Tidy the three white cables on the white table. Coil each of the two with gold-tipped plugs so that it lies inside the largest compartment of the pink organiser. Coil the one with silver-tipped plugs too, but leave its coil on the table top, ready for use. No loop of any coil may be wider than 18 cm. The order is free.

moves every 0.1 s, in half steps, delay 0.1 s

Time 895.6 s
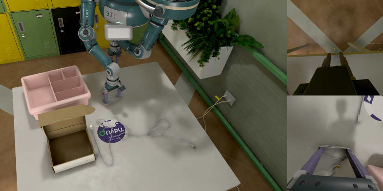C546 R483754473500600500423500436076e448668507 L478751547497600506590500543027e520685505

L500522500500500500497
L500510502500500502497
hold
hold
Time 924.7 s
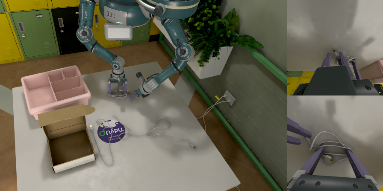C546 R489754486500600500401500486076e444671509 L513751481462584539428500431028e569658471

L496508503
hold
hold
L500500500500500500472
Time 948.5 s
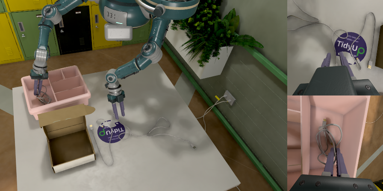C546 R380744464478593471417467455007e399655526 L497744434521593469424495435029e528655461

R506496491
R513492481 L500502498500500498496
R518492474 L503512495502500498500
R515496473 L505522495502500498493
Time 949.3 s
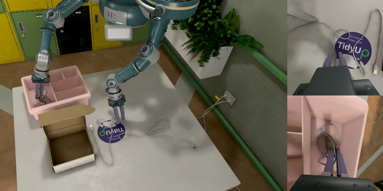C546 R384744457478593472417467455007e404657520 L499750432523593470424498435022e526658464

R502508491 L503514493
R502500498500500500520 L501512496500500500478
R503486504 L500508500
R505470507500500500520 L500502500
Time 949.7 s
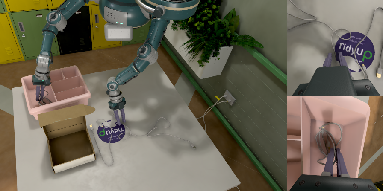C546 R385745455478593472417467455012e407658517 L499753432523593470424498435022e524661466

R508454513
R511440514
R513422516498500500500e457448532
R515410517
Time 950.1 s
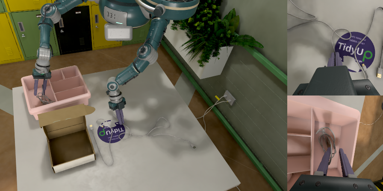C546 R387734458478593471417467455027e400652522 L499753432523593470424498435003e524661466

R515414517498500500500
R513432514
R509460506
R502486502
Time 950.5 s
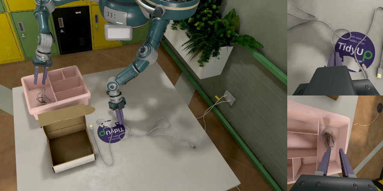C546 R390717461477592470417465456027e393642529 L499753432523593470424498435003e524661466

hold
R500500500
hold
hold
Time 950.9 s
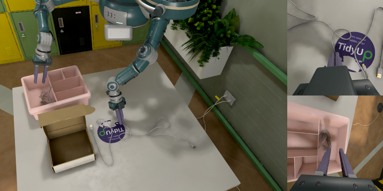C546 R390717461478593470417466456027e393641530 L499753431523593470424498435003e524661466

hold
hold
hold
hold
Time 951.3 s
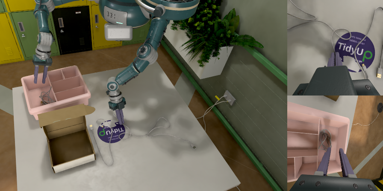C546 R390717461478593470417466456027e393641530 L499753431523593470424498435003e524661466

hold
hold
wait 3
L497492507
L495484517
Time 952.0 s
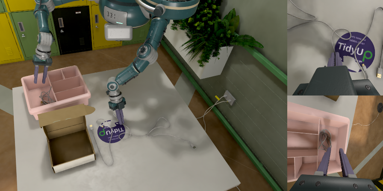C546 R390717461478593470417466456027e393641530 L499753431523593470424498435003e524661466

L492480534501498504500
L488482555503496508500
L486488578506492513500
L487496594512488518500
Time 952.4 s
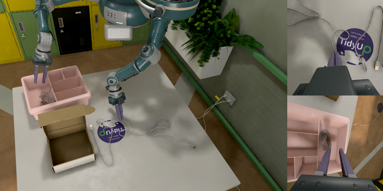C546 R390717461478593470417466456027e393641530 L498749439520593471425496434003e528658463

L488502602512486520500
L488504600512486520500
L486502600512486520500
L486502598512486518500
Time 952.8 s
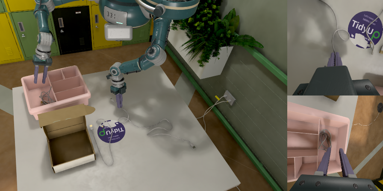C546 R390717461478593470417466456027e393641530 L495749459509597479433491427003e534659463

L483506586513488516500e504518511
L479512573515488514500
R509498502498506498500 L475514564516488509500
R520496507497516494500 L474516556516490507500
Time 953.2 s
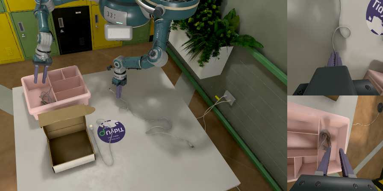C546 R390717461478593470417466456027e393641530 L491750478499599489441490420003e536663465

R537492511494528487500 L479514542513492506500
R554490514488540480500 L487510527509494504517
R564488519485548476500 L492504514
R569488520485552474503 L497500505502500502500
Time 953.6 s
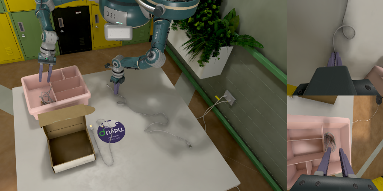C546 R398715463480593469407472475027e392642531 L487753487495600498447496415003e534667468

R570488517487554474500
R572490515489554476500
R578498512494554477500
R583506509498554476500 L500498500500500500504
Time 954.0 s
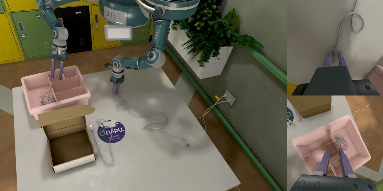C546 R413712467484593467402489515029e392644532 L486753488494600499447496415020e535667468

R588512504502556477500 L504482497
R592516503504556479500e541528446 L508464497
R592518501506554479500 L520454488498500498500
R594518501506556477500 L537452479495502497503
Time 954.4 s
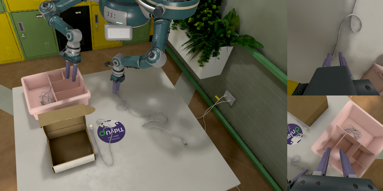C546 R431715468487595473415503552030e399650523 L487749488494600499447496415024e536665467

R594520503506556477500 L568464459493502493500
R592520503506554479500 L595478442492502489500
R589528506507554482500 L608486435490502488500
R583538509510554486500 L610486433488504490500
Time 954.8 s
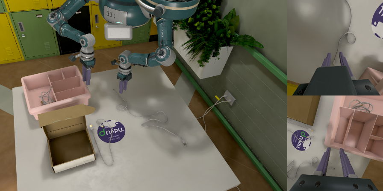C546 R448718469493598480440511579030e411658514 L497742481497600495446494416027e547658463

R578546514510552490500 L606486436488504490500
R576550514511550492500 L606486436490502490503
R572554517513550492500 L606488436492502489500e571454519
R573554519513552492500 L606492434495502493500
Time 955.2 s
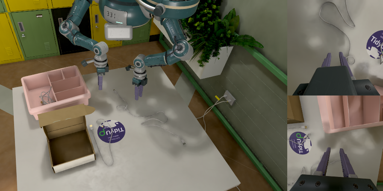C546 R468728472496600491480508598030e426667510 L523738465505599486443491418027e566649465

R566550526509554494500 L600504439502504500500
R562548537505554495500 L599516441511504504500
R552544547504554497500 L599522441518504507500
R540536550502552498500 L593520442518504509500
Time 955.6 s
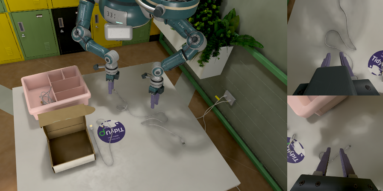C546 R482739477499600499520501598030e440673512 L545739452506599488441494419030e579641471

R528526540498540498500e526534544 L578514451514504508500
R517516525498524500500e526530544 L558510463509504504500
R506508513500512500500e519518527 L532508478507502503500
hold
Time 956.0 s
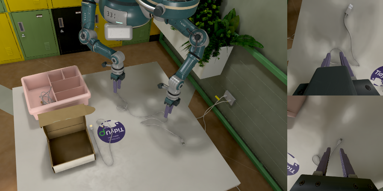C546 R489745486500600500548500588030e446680521 L562742442500600498440499420030e581640473

hold
hold
R508506490500500500497 L498506509500512500500
R516514479500500500496 L495512517500522500497
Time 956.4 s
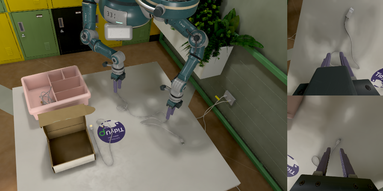C546 R489746486500600500549500587030e447681522 L564743441500600500440500420030e580640472

R523518469 L494518523500530500500
R522518467500500500496 L493520526500532500500
R516516477 L493520528500534500500
R510516486 L493518526500532500500
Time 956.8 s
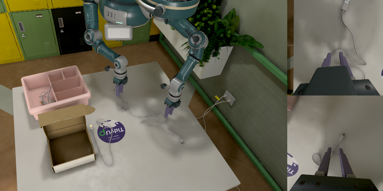C546 R493749481500600500549500587025e454678518 L562746445500600500425500434027e580641473

R505510493e502490487 L493512518500520500500
Re491490483
hold
R500508500e496494491 L500506502500504500500
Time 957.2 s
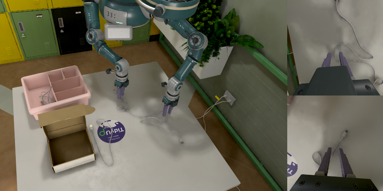C546 R495751479500600500549500587025e455675515 L561749449500600500416500446027e580642473

R500514502e501492492 L499514508500510500497
R500514500e503494495 L497518507e496514501
R500512500e504496497 L498518502
R500508500e502498498 L502516500
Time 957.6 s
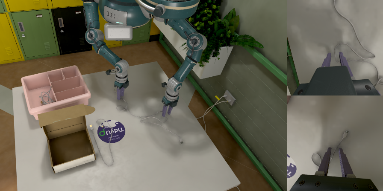C546 R494753479500600500549500587025e456674513 L561751450500600500413500450027e580644472

R500502500500500500475 L500514498498502500474
hold
R500500500 L500502500500500500500
hold
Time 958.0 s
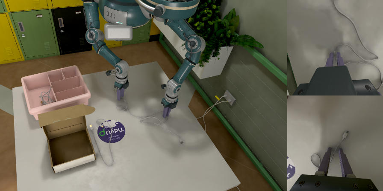C546 R494754479500600500549500587025e456674513 L561754450500600499413499451006e578646472

hold
hold
hold
hold
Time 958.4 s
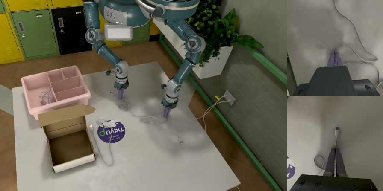C546 R494754479500600500549500587003e456674513 L561754450500600499413499450003e578646472

hold
hold
hold
R497500507 L511496492498492498500
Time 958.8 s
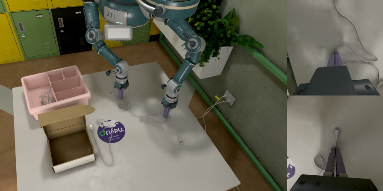C546 R494754479500600500549500587003e456674513 L561754450500600499413499450003e578646472

R492498512 L521490484495484497500
R489498516e481516518 L534484475493476493500
R487498517e484518523 L541480470492472491500
R489500516e484516521 L545478467490468492500
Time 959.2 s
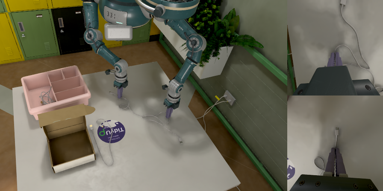C546 R493754481500600500549500587003e453676515 L565752447502600497419500441003e580645473

R488500514e484514515 L547480467490468492500
R490500514e486512515 L548484465490470490500
R490502512e486508515 L550486464489470486500
R490502512e488508512 L552488464489470486500
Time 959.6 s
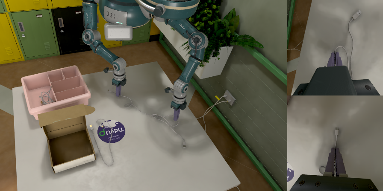C546 R491754484500600500549500587003e450679519 L575748440510599491434500424003e581643474

R492502512e490506512 L550490464489472486500
R495502507 L547494471490480488500
L540496476492492491500
L537498479495498493500
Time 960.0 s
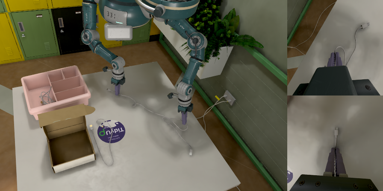C546 R489754486500600500549500587003e448680521 L585746433522597487450500413003e580643473

L533498480497500494500
L528498485497500494500
L520498488
hold
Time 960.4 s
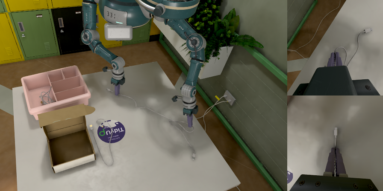C546 R489754486500600500549500587003e448680521 L593745429526595485451499413003e579645472

L504500497
hold
hold
hold
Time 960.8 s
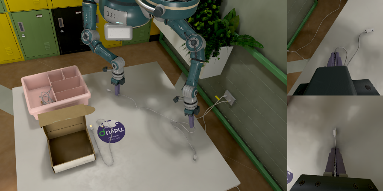C546 R489754486500600500549500587003e448680521 L594745428527595484451499413003e579645472

hold
hold
hold
hold
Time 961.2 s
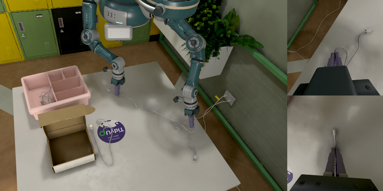C546 R489754486500600500549500587003e448680521 L594745428527595484451499413003e579645472

L507500495500500498500
L515500491499500496500
L518498488497500496500
L521498490497500496500
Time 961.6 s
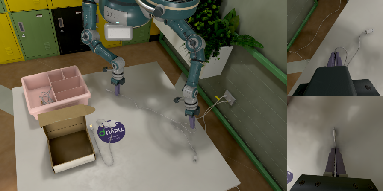C546 R489754486500600500549500587003e448680521 L595745427528595484451500413003e578646472

L521500490497500496500
L516500489
L509500492
L506500497500500498500
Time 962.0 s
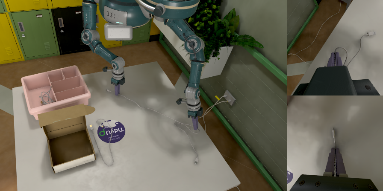C546 R489754486500600500549500587003e448680521 L599745425530594482451499413003e577647472

hold
hold
hold
hold
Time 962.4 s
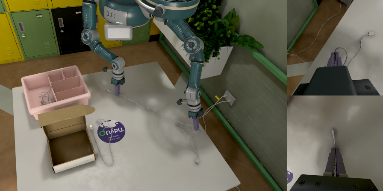C546 R489754486500600500549500587003e448680521 L600745424531593482451500413003e577647472

hold
hold
hold
hold
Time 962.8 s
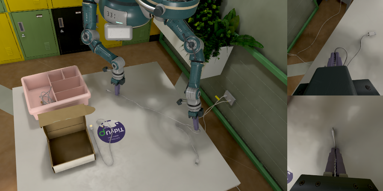C546 R489754486500600500549500587003e448680521 L600745424531594482451500413003e577647472

L504500499
L509500496
L511500494500500498500
L511500492
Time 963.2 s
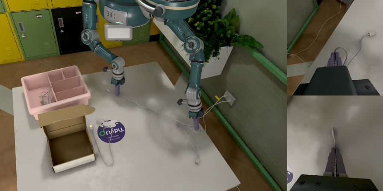C546 R489754486500600500549500587003e448680521 L600745424531594482451500413003e577648472

L507500495498500498500
hold
R498500502
hold
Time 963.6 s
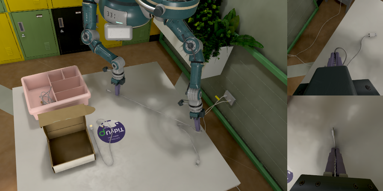C546 R489754486500600500549500587003e448680521 L602745423531593482451499413003e576649471

hold
hold
hold
hold
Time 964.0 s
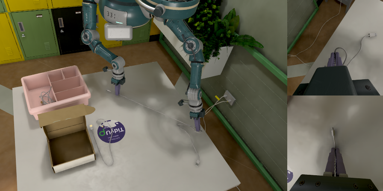C546 R489754486500600500549500587003e448680521 L602745423531593481451499413003e576649471

hold
hold
hold
hold
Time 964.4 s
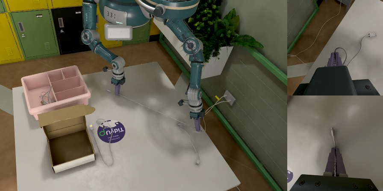C546 R489754486500600500549500587003e448680521 L602745423531593481451499413003e576649471

hold
hold
hold
hold
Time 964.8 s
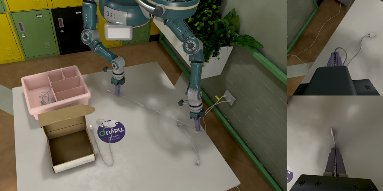C546 R489754486500600500549500587003e448680521 L602745423531593481451499413003e576649471

hold
hold
hold
hold
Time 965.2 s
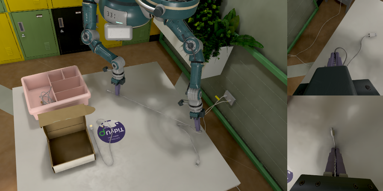C546 R489754486500600500549500587003e448680521 L602745423531593481451499413003e576649471

hold
hold
hold
hold
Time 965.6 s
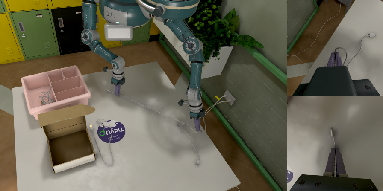C546 R489754486500600500549500587003e448680521 L602745423531593481451499413003e576649471

hold
hold
hold
hold
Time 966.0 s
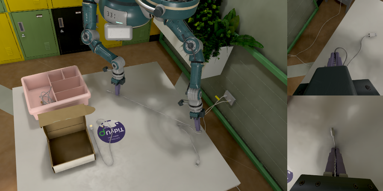C546 R489754486500600500549500587003e448680521 L602745423531593481451499413003e576649471

hold
hold
hold
hold
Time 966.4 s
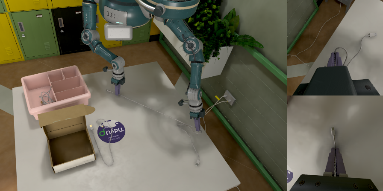C546 R489754486500600500549500587003e448680521 L602745423531593481451499413003e576649471

hold
R498502500500458500500
R498502500500416500500
R496500501500398502500
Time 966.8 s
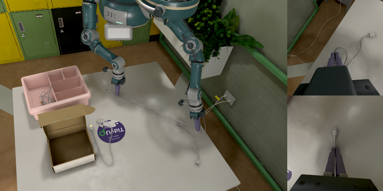C546 R489754486500600500547500589003e448680520 L602745423531593481451499413003e576649471

R496500503500398502500 L500500502
R496500503500396502500 L498500502
R496502501500394502500 L498500502500500500500
R496502501502394502500 L498498502
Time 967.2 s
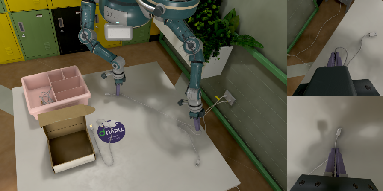C546 R490754486500600499467501594003e445677516 L601745424531593482451499413003e576648471

R496500503502396502500 L498498502
R496500503502396502500 L496500503502500500500
R496502503500396502500 L496500503
R494502503500396500500 L496498503500498500500
